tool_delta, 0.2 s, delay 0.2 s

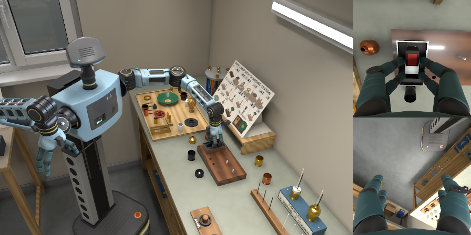R -417 751 760, 0 100 0, 52 0 86, 112, tips 19 -66 131, 19 66 131, -19 66 131, -19 -66 131. L 213 1088 1242, 6 100 3, 34 1 -94, 29, tips 19 22 131, 19 -23 131, -19 -22 131, -19 22 131. Base. Camera 1175, 0 59 80, 100 0 0

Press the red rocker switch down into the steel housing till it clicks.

R500500500 L501500480500493500499t500500500i500500500m500499500r500501500 B500500500
